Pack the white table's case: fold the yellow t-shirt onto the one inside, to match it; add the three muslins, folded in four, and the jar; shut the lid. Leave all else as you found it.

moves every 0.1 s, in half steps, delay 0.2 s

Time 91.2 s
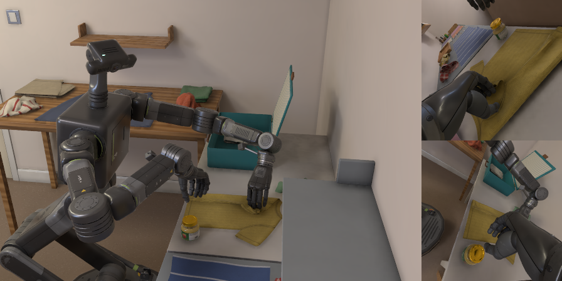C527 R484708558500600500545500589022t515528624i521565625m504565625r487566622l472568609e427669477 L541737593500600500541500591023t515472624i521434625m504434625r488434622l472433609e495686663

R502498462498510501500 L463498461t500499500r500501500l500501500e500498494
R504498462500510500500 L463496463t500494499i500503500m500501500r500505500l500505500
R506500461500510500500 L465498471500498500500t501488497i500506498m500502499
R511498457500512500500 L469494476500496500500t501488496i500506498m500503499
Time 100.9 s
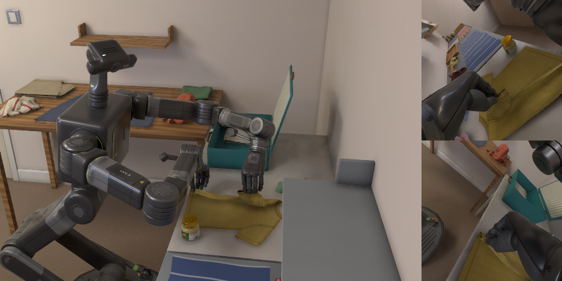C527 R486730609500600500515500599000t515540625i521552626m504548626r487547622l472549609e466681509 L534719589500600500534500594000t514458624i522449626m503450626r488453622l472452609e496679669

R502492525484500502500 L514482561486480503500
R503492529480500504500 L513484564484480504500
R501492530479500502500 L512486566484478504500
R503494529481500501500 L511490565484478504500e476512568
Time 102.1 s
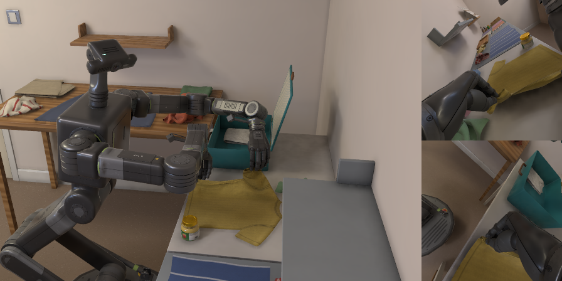C527 R488729622495596472514528595000t515541625i521552626m504548626r487547622l472549609e478672535 L542717622496598478494521598000t514458624i522449626m503450626r488453622l472452609e485684703

R500512511 L503532529496490501500
L500512511500496500500
hold
hold
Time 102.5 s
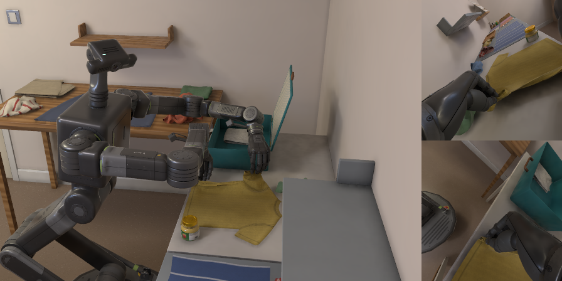C527 R488733625494594466514534593000t515541625i521552626m504548626r487547622l472549609e479672541 L543725631496596474484525595000t514457624i522449626m503450626r488453622l472452609e480689709

hold
hold
hold
R499498496 L499496496
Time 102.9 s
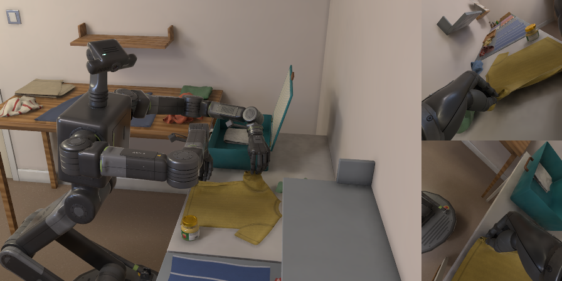C527 R488733625494594467514534593000t515541625i521552626m504548626r487547622l472549609e479673541 L543725631496597475484524596000t514457624i522449626m503450626r488453622l472452609e480689709

hold
hold
R497498499
L497498499
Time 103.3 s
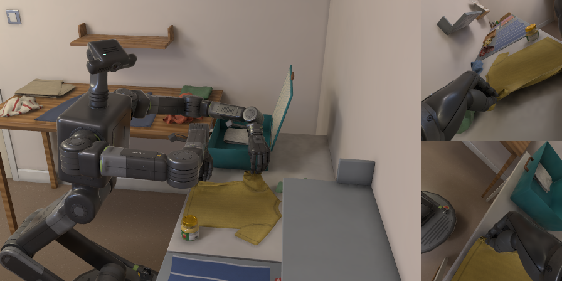C527 R488733625494594466514534593000t515541625i521552626m504548626r487547622l472549609e479673541 L543725630496597475484525596000t514457624i522449626m503450626r488453622l472452609e481689709

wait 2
R497498493504500499500 L494486481503506497500
R496496489510500498500 L492474464507514495500
R495496483514500498500 L491466450510518494500e531474464
R496496480514500498500 L492472449513518495500
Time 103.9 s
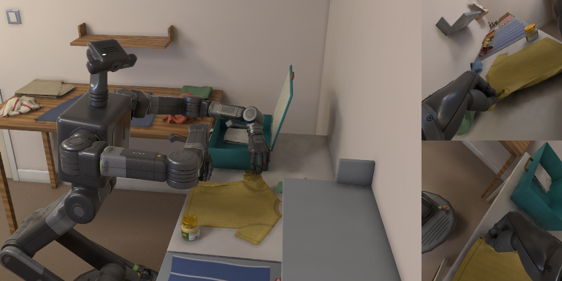C527 R488733624495595468514533593000t515541625i521552626m504548626r487547622l472549609e479673541 L543724629496597476486524596000t514457624i522449626m503450626r488453622l472452609e481689709

R495498478516500498500 L490478448515520494500
R495496478518500497500 L489484446517524493500
R495496476520500496500e482512449 L488486444521526494500
R495494476520502496500 L490490444521526494500
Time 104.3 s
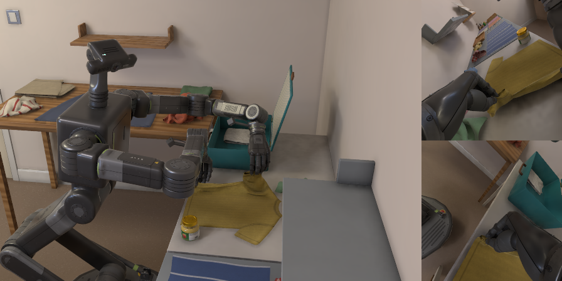C527 R488732621496598478514522596000t515541625i521552626m504548626r487547622l472549609e477675532 L542720619497599485500515599000t514457624i522449626m503450626r488453622l472452609e487684701

R494496474518502497500 L488494444519526494500
R493498477516500498500 L490500448516524496500
R493502477516500498500 L490508448512524497500
R495502478514500498500 L490516448508522499500
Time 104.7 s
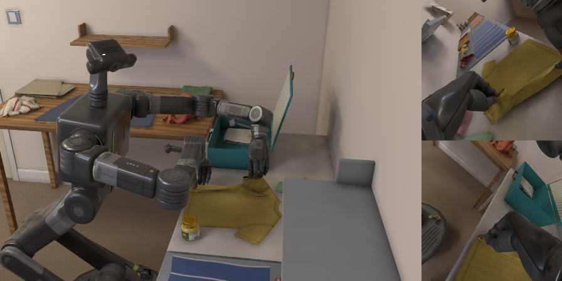C527 R487732617498600491516509598000t515541625i521552626m504548626r487547622l472549609e473678522 L540719609500600498518502598000t513457624i522449626m503450626r488453622l472452609e493680688

R495506478514500498500 L489524451506520500500
R496506480514500497500 L488526453506520500500
R495508483512500497500 L488530460506520500500
R496508484510500498500 L489530461504518499500e504504447
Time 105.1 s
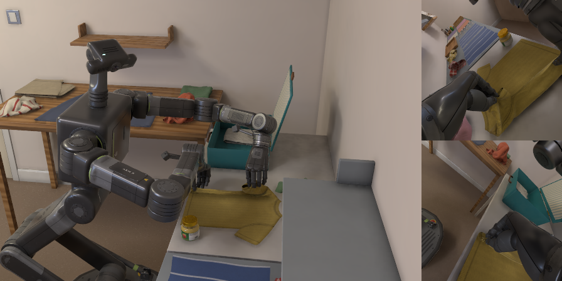C527 R486733613500600501515499599000t515541625i521552626m504548626r487547622l472549609e469682514 L538722599500600504532496595000t513457624i522449626m503449626r488453622l472452609e496679675

R497508486511500500500 L490534465504516499500e501504450
R495510487511500500500 L491536467502516499500
R495510487510500498500 L491542471503516501500
R496512489510500498500 L492544475503514501500
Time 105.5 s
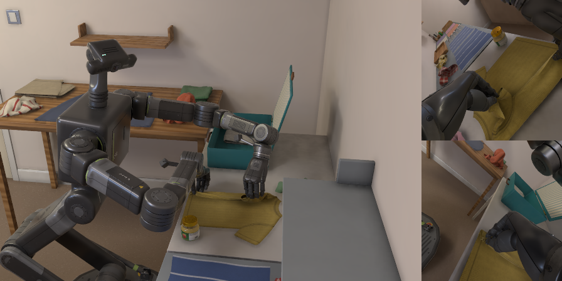C527 R486735610501600508516492598000t515541625i521552626m504548626r487547622l472549609e464685508 L537729592501600508543493590000t513457624i522450626m503449626r488453622l472452609e496680665

L494530485502510499500
R499502498
hold
hold
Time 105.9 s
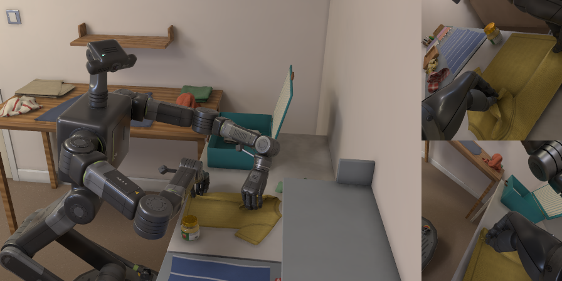C527 R486737608502599514515486598000t515541625i521552626m504548626r487547622l472549609e460688504 L536736587501600509551492586000t513457624i522450626m503449626r488453622l472452609e495683656

hold
R498498501
Rt505540477 Lt507462478m502514493l500499500
Rt504529485i499485493m501495496r500505500l499504500 Lt505473486i498516492m501507495r500496500l499495500
Rt501506496i500502499m500509499r500513500l499510501 Lt503496496i499499498m501495498r499486501l499487501
Rt499488499i499507498m500513500r500516500l500516500 Lt502513500i500487500m501489498r500484500l500481501
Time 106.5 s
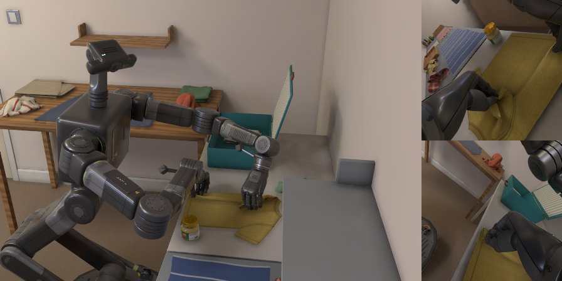C527 R486737608502599514515486598000t515541625i521552626m504548626r487547622l472549609e460688504 L536736588502600509551492586000t513457624i522450626m503449626r488453622l472451609e495683656

Rt499484500i498514499m500517500r501511500 Lt504516501i502485500m501487499r501490499l501487500
Rt500482501i498514499m501513500r500508500l501506499 Lt503517502i501487500m501489501r500493499
Rt500493501i499508500m500506500l501505500 Lt501507501i500495500m500495501r500496500l501498499
Rt500499500i500501500 Lt500501500i499500500
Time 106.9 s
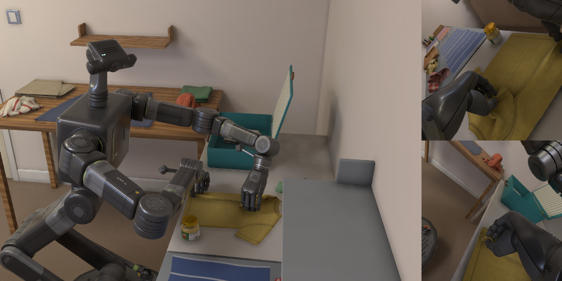C527 R486737608502599514515486598012t515533623i522559625m504561625r487562622l472564610e460688504 L536736588502600509551492586012t515466624i521438625m504439624r488438622l472434610e495683656

Rt500502501l500503500 Lt499498500i500502500m500501500
R498498501m500499500 L497496499
Rt500501500
R497498499 L497496497
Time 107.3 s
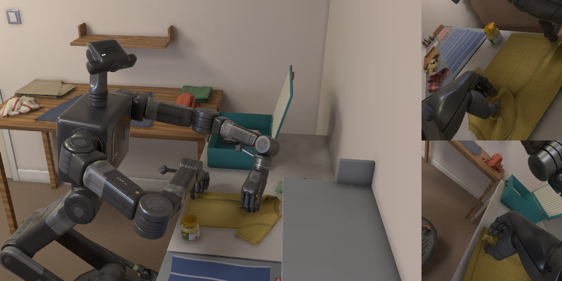C527 R486737608502599514515486598026t515526624i521567625m504567625r487567622l473569609e460688504 L536736588502600509551492586023t515472624i521434625m504434625r488434622l473432609e495683656

L495496498
R497496499 L494496496498498501500
R497494497497500499500 L495492498498496501500
R498480494492502501500 L495482498494488500500
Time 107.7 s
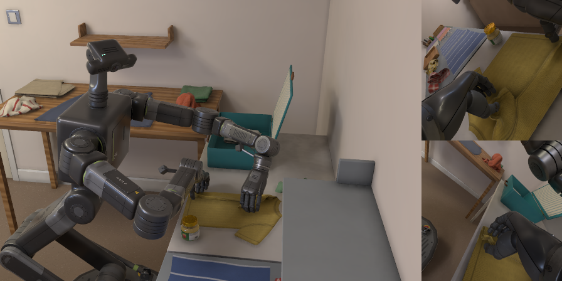C527 R486737608502599514515486598024t515527624i521567625m504566625r487567622l472569609e460688504 L535736587502600509551492586022t515472624i521435625m504434625r488434622l473432609e495683656

R497464493484504502500 L494466496492478501500
R497442493482504503500 L493450494487472501500
R496434491482504503500 L493440492487472501500
R497452493488504503500 L496456495491482499500
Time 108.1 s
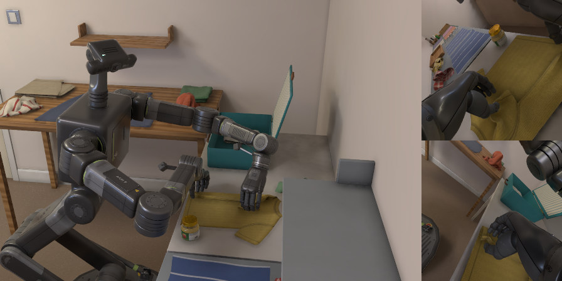C527 R485734607501600509517491598024t515527624i521567625m504566625r487567622l472569609e461685504 L535733586501600506544495589022t515472624i521435625m504434625r488434622l473432609e496683660

R497478497494502500500 L497480497
R497496499
hold
hold
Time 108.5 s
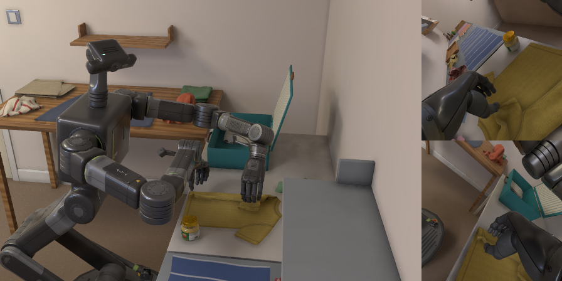C527 R485725605500600500519500598024t515527624i521567625m504566625r487567622l472569609e464678506 L534725585500600500532500595022t515472624i521435625m504434625r488434622l473432609e496682666

hold
hold
L497498503
hold
hold
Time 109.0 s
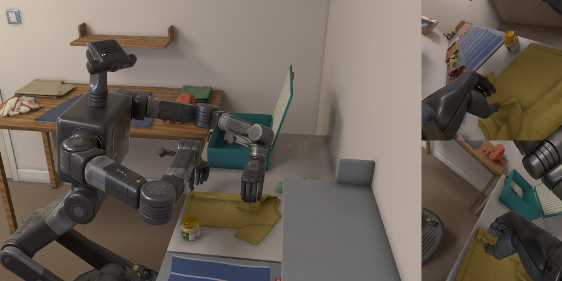C527 R485725605500600500519500598024t515527624i521567625m504566625r487567622l472569609e464678505 L534725584500600500532500595022t515472624i521435625m504434625r488434622l473432609e496682666

hold
R494480464500506500500e478482468 L491492510500488500500e501492523
R490462426500510500500 L482486520500478500500
R489452403500514500500 L476480525500472500500
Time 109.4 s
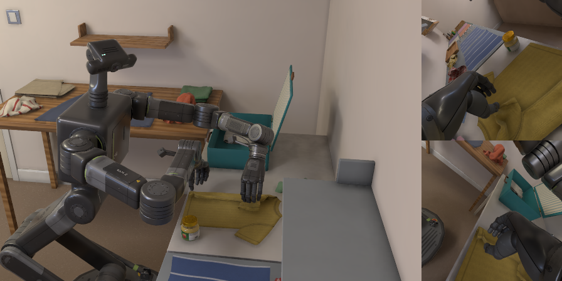C527 R485725605500600500519500598024t515527624i521567625m504566625r487567622l472569609e464678505 L534725585500600500532500595022t515472624i521435625m504434625r488434622l473432609e496682666

R488456406500514500500 L474480521500472500500
R491462409498514501500 L475482519500472500500
R494468412498514501500 L477484518500472500500
R499474416498514501500 L476488514500470500500
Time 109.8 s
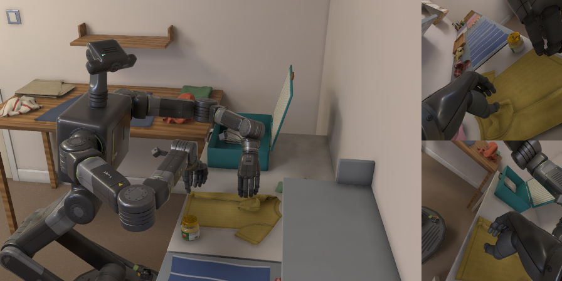C527 R483717587500600500528499596024t515527624i521567625m504566625r487567622l472569609e452673492 L530722589500600500514500599022t515472624i521435625m504434625r488434622l473432609e495680676

R501482418500514500500e426486455 L476488510500468500500
R505486416500514500500 L474490506498466501500
R512490411500514500500 L474490504498466501500e494480528
R522490409498514501500 L472492505501464502500
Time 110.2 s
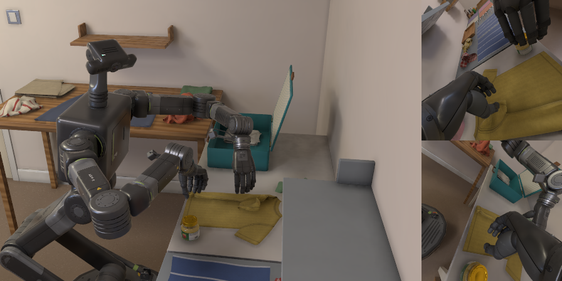C527 R483712570500600500537500593024t515527624i521567625m504566625r487567622l472569609e438671482 L525720591500600500493500600022t515472624i521435625m504434625r488434622l473432609e494679685

R528492409498514501500 L474490506500464500500
R534492413498514501500 L474492506500462500500
R537494420500512500500 L474492506500464500500
R538494435500512500500 L472492505500464500500
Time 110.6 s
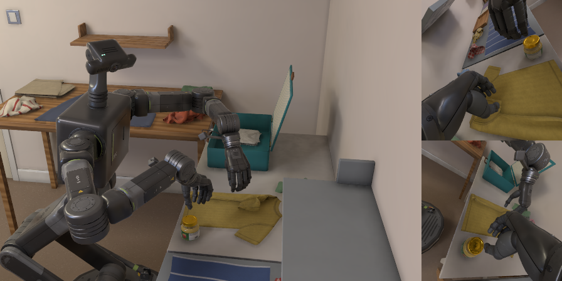C527 R487711552500600500546500589024t515527624i521567625m504566625r487567622l472569609e425670476 L520719592500600500469500595022t515472624i521435625m504434625r488434622l473432609e493675690

R539496447500514500500 L473494507500462500500
R539496467498512501500 L472496505500462500500
R538498482497510499500 L472498505501464502500
R538498493499506498500 L468500502501464502500
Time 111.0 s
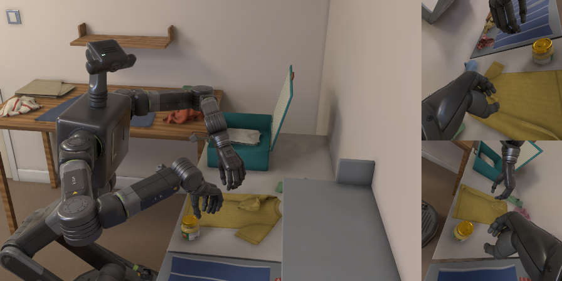C527 R495710539500600501554500584024t515527624i521567625m504566625r487567622l472569609e421670475 L515718593501600500447500585022t515472624i521435625m504434625r488434622l473432609e492673692

R540500499499506498500 L469498498500464500500
R539502501500504500500e532496511 L467498494500462500500e510494472
R538504504500504500500 L468498489500464500500e511494463
R538506504 L467500487500462500500e512496456
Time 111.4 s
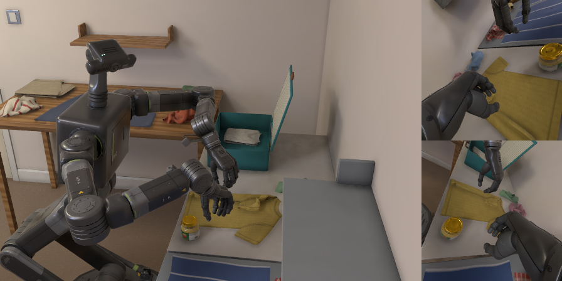C527 R503711537500600500557500582024t515527624i521567625m504566625r487567622l472569609e425671476 L510718592500600500428500569022t515472624i521435625m504434625r488434622l473432609e493673690

R539508506499504498500 L465502484500464500500
R538510508 L465504482500464500500
R539510510500504500500 L466502479500464500500
R537510511500504500500 L465502477500464500500
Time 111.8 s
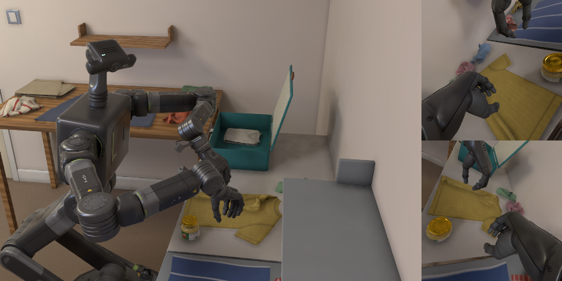C527 R511712537500600500559500581024t515527624i521567625m504566625r487567622l472569609e431670479 L503718590500600500413500549022t515472624i521435625m504434625r488434622l473432609e495672682

R535512512 L462502476500462500500
R533512513499504498500 L463504478500464500500e503502428
R531514513 L465504477500464500500e500488426
R528516515499504498500 L465506477500464500500e498476425
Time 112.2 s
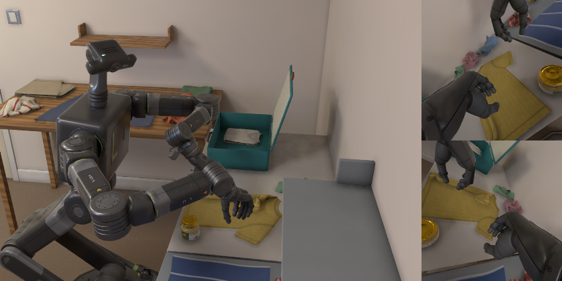C527 R519715539499600500561500579024t515527624i521567625m504566625r487567622l472569609e438672482 L497719585500600500403500525022t515472624i521435625m504434625r488434622l473432609e497674669

R526518516 L465506477501464497500e495472422
R525522520501504497500 L462512476501464497500e489474420
R525526524503502497500 L464518474500462496500e487482419
R523530530503502497500 L463526472500462496500e482502419
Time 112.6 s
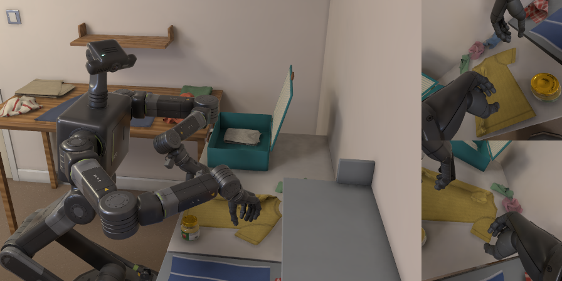C527 R524719542500600500563500578024t515527624i521567625m504566625r487567622l472569609e442673485 L490721580501600500400501501022t515472624i521435625m504434625r488434622l473432609e497670654

R522536532503500497500 L464532469500464496500e476522419
R521538535503502497500 L464534469501464497500e474530424
R518538534503502497500 L465532471500466496500e472518430
R510526524 L475520482500478496500e481506452
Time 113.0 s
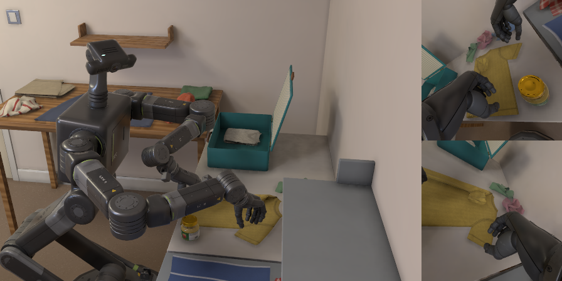C527 R530726547502600503563497577024t515527624i521567625m504566625r487567622l472569609e447676488 L483726574503600501403504476022t515472624i521435625m504434625r488434622l473432609e493670639

hold
hold
hold
L499498503
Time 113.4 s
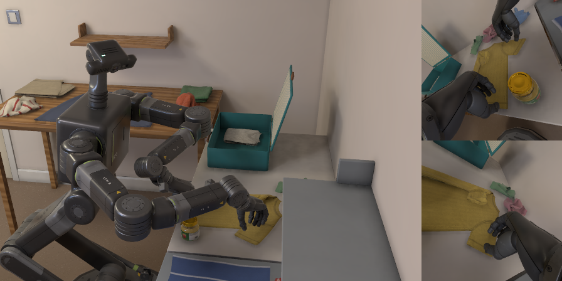C527 R532730551503600504564495577024t515527624i521567625m504566625r487567622l472569609e450679491 L480730571505600502407506464022t515472624i521435625m504434625r488434622l473432609e489672629

hold
R500502500 L498502501
R506518498502500499500 L497520499499500503500
R509536494 L497538497e495534498
R507540495 L497542497e496542500
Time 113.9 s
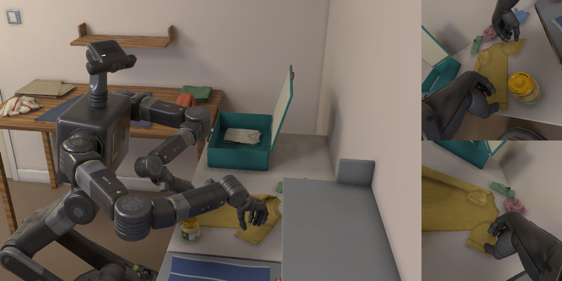C527 R532730551503600504564495577024t515527624i521567625m504566625r487567622l472569609e450679491 L480730571505600502407506464022t515472624i521435625m504434625r488434622l473432609e489672629

R506530498 L497532499e494540500
R500520500 L498520501e496530501
R498512501 L497512503e497524503
R496510501 L497508503
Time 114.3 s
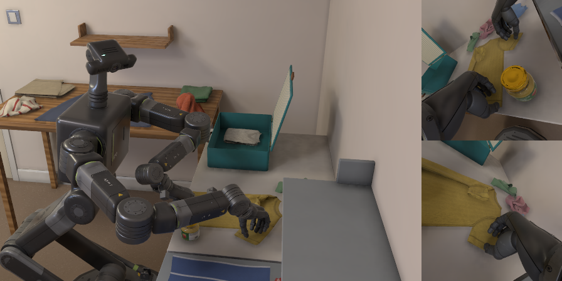C527 R533737550503600505564495577024t515527624i521567625m504566625r487567622l472569609e450683492 L479737570504600502407504464022t515472624i521435625m504434625r488434622l473432609e489679629

R499504503 L499506503
hold
Ri500501500r500499500l500498500 Lt500501500
Rt501506499i500498500m500499500r500495500l500495500
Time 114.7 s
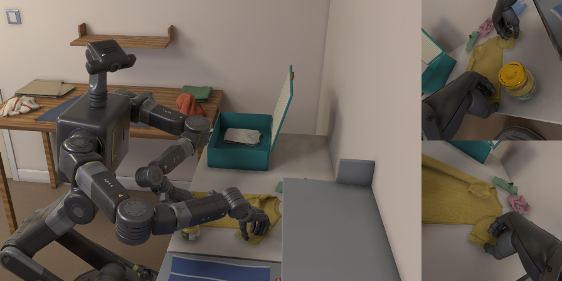C527 R533739549503600504564494577024t515528624i521567625m504566625r487567622l472569609e450683492 L479739570504600502407505464022t515471624i521435625m504434625r488434622l473432609e488682629

Rt501511497i500496499m500497499
Rt501514497i499494499m500496499
Rt501508498l500498500
Rt501510497i500494499m500496499r500499500l500498500 Lt500496500i500505500m500505500r500505500l500505500
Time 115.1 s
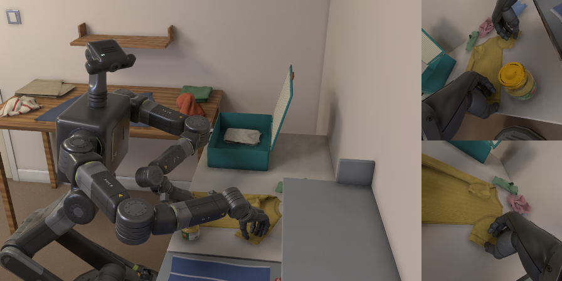C527 R533740549503600504564495577017t516533623i521565625m504565625r487563622l472565609e450683492 L479739570504600502407504464022t515471624i521435625m504434625r488434622l473432609e488682629

R501498502t502520491i500488496m501493498r500498500l500498500
R501498504t503525487i500484494m501491497r500497500l500498500 L501504504i500505500m500505500r500505500l500505500
R502498506t503523487i499484494m500492497r500497500l500497500 Lt500496500i500505500m500505500r500505500l500505500
R502496506m500493498r500497500l500497500 L501504504i500505500m500505500r500505500l500505500
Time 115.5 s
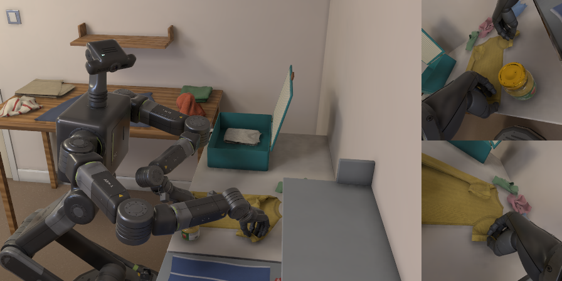C527 R533740549503600504564495577000t517545620i521559624m504560623r487561622l472562609e450684492 L479739570504600502407504464017t515470624i521438625m504438625r488438622l473436609e488682629

R502496506t503522488i498483493m500492498r500497500l500497500 L501504504t501496500i500506500m500505500r500505500l500505500
R502498506t504523487i499481492r500497500 L501504504t501496500i500506500m500505500r500505500l500505500
R502498506m501492497l500498500 Lt501496500i500506500m500505500r500505500l500505500
Rt504523486i500480492m501491496r500498500l500498500 L499504503t500496500i500506499m500505500r500506500l500505500
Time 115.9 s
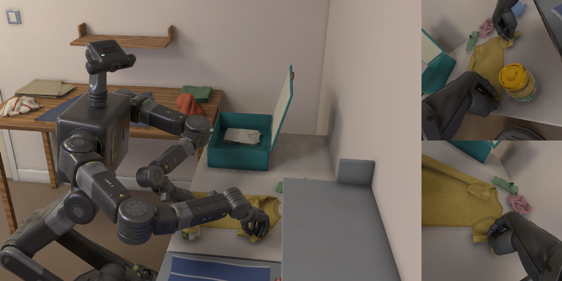C527 R534740550503600504564495577000t516547619i520560624m504557624r487557622l472559609e451684493 L480739570504600502407505464008t514467624i521444626m504443625r488444622l472442609e488682630

Lt500495500i500507498m500505500r500506500l500506500
R499498503t504524486i498480492 Lt500495500m500505500
Rm500490496r500499500l501499500 Lt500495500m500504500
Lt500493500
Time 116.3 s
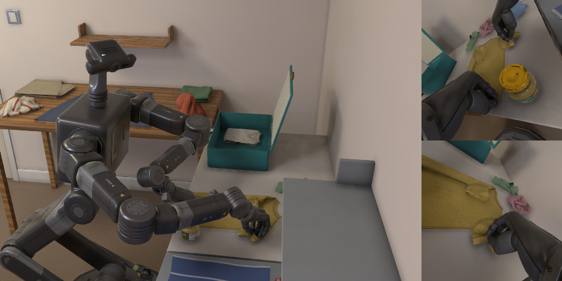C527 R534740551503600504564494577000t516548619i524557624m505557624r487554622l472556609e451684493 L481739570505600502407505464000t515462624i521451625m504450625r487451622l472448610e489682630

Rt504524486i496482492r500498500l500498500 Lt500492499
Rm501490496 Li499500500m500501500
Rt504525486 Lt502483494i498508497m500505498
Ri497480491 Lt504469485i497517493m501509495
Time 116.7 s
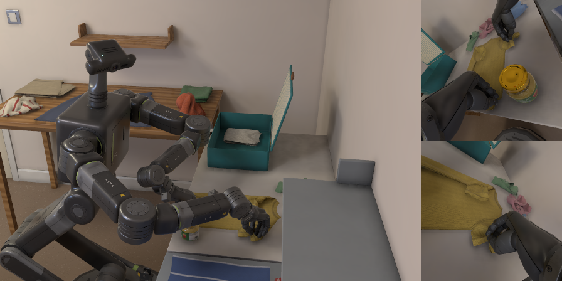C527 R534740551503600504564494577000t516549619i523557624m504556624r487553622l473555609e451684493 L480739570504600502407505464000t514460626i522451625m504452626r488453622l472451609e489682630

Rm500489495 Lt507460475i497524488m501512493
Rt504525485m500488495r500499500l500499500 Lt507461476
Ri491485493 Lt506464478
Rt504524485r500498500l500498500
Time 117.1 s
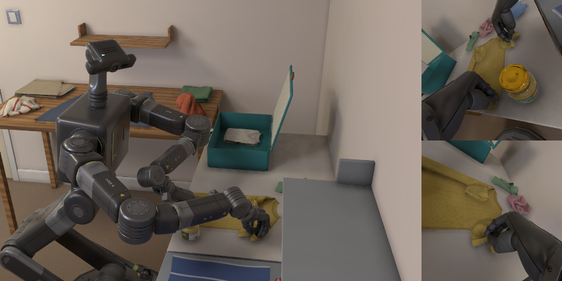C527 R534740551503600504564494577000t517550620i529553624m505556625r487552622l472554609e451684493 L481739571504600502407505464000t514453623i522451625m505453625r488453622l472451609e489682630

Ri493484492m501487494
Ri498481491
Rt507523486
hold
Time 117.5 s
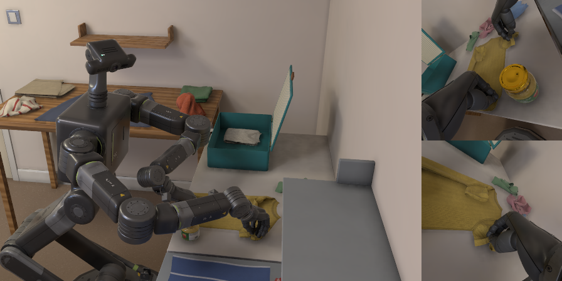C527 R534740551504600504564494577000t513552619i520555625m503558626r487550622l472552609e451684493 L481739571505600502407505464000t514453623i522452625m505453625r488453622l472451609e489682630

R500496504 L496500501
R500486506498498501500 L497494503497500503500
R500476511497496503500 L498490505498500505500
R501470513495494504500 L499484507498500505500
R500470515495494504500 L499482507498500505500
R501470513494494502500 L501482508
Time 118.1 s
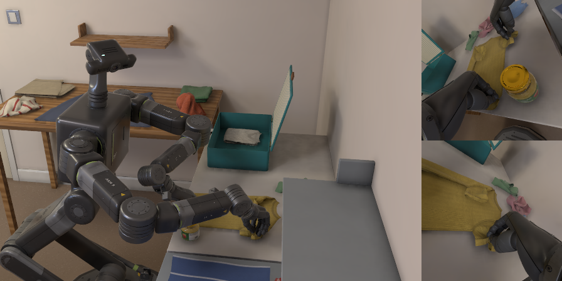C527 R535738551503600504563496577000t512552619i520555625m503558626r487550622l472552609e452683494 L480739571503600501407503464000t514453623i522452625m505453625r488453622l472451609e489682631

R500476511 L500488506497500503500
R500486506498498501500i500480491 L500492504
hold
L498498501t501504501i499498500m499497500r500496500l500496500
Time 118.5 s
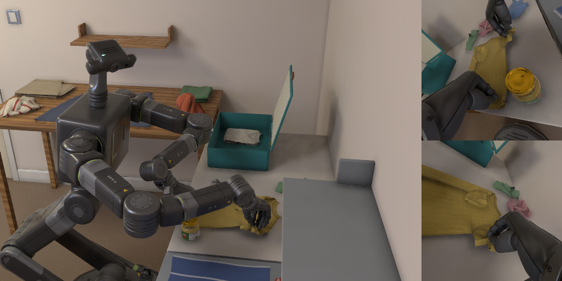C527 R535732553501600501560499580000t512552619i520555625m503558627r487550622l472552609e455680495 L481736572500600500407500464000t514453623i522452625m505453625r488453622l472451609e490681633

Rt508524486
Lt501502501i499501499
Lt502486494i499510496m500502498
Lt502489495i499509497m500501499
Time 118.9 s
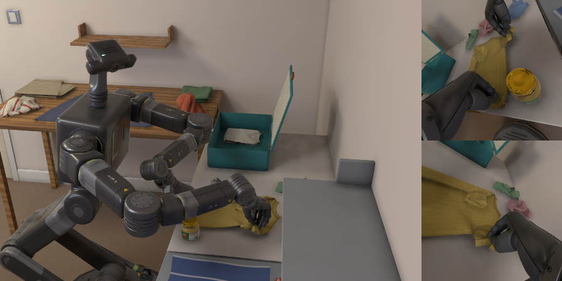C527 R535732554500600501560500580000t511552619i518556625m503558627r487550622l472552609e455680496 L481736572499600499407499464000t514455624i522448626m504451625r488450622l472448609e490681633

R498498505t509524485i502479490 L499500503t501498498i499504499m499500500
Lt500502500i499503499m499499501
Rm502484492
hold
